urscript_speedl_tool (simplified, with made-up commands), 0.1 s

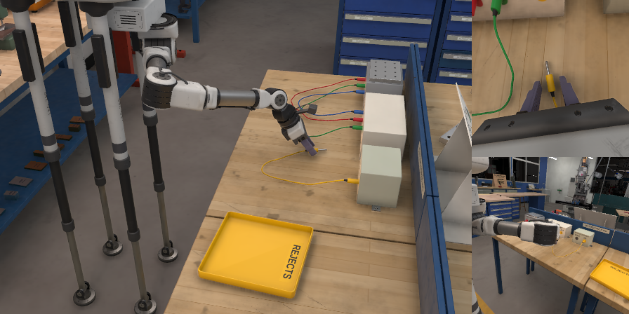R 234 954 1496, 57 82 2, 4 0 -100, 36. Base. Camera 971, -1 55 83, 100 1 0

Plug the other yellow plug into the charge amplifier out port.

speedl(in_tool([0.000, 0.000, 0.000, 0.00, 0.00, 0.00]), a=5)
rq_move(254)
set_base([0.000, 0.000, 0.00])
